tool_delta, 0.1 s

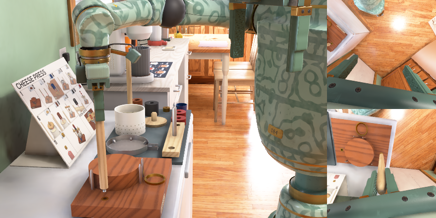R -150 288 864, 0 100 0, 22 0 -98, 19. L 143 106 575, 0 100 0, 48 0 -88, 110. Base. Camera 1375, 0 31 95, 100 1 0

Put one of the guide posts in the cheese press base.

R499500505500499499481 L501499500 B500500500
